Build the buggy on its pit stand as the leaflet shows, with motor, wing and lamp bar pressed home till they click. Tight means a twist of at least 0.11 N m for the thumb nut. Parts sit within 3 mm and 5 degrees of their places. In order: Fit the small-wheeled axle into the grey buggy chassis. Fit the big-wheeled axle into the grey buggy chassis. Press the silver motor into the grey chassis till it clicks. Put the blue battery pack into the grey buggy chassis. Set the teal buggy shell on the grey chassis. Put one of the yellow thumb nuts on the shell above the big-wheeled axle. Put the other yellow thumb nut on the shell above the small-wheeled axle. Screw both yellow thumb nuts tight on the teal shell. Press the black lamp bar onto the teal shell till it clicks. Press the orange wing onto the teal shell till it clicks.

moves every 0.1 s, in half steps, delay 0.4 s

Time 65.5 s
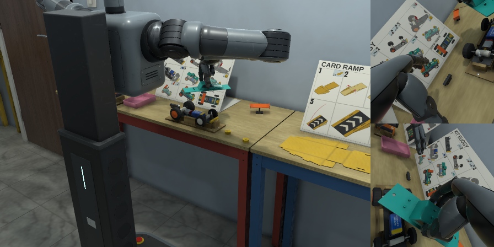C524 R517624629501600500496500600042t517518623i526577624m506577625r486543556e564569528 L460631666500600500408500460096t519528615i531372611m506367617r479366606e360536654

R488542498500542498500
R496532497498530498500
R498518500498518498500
R498508500
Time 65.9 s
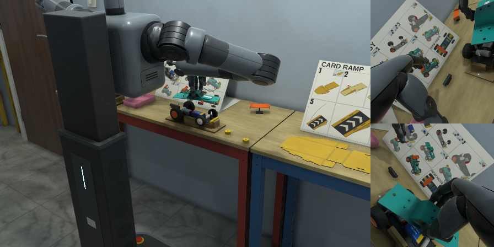C524 R508634629501600500545499589042t517518623i526577624m506577625r486543556e558589540 L460631666500600500408500460096t519528615i531372611m506367617r479366606e360536654

hold
hold
R500508500
R500514498
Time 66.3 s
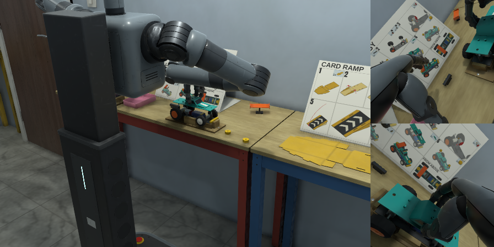C524 R507639629503600500561499579042t517518623i526577624m506577625r486543556e554594544 L460631666500600500408500460096t519528615i531372611m506367617r479366606e360536654

R498514498
R498514500
R500514500e500498502
R500514500
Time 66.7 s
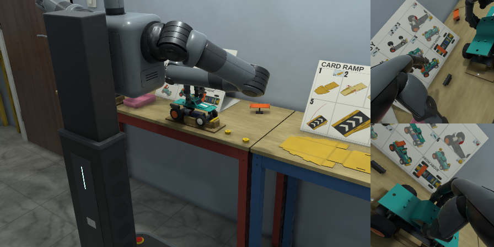C524 R507641629503600500561499579042t517518623i526577624m506577625r486543556e554595543 L460631666500600500408500460096t519528615i531372611m506367617r479366606e360536654

R500512500
R500510500
hold
hold
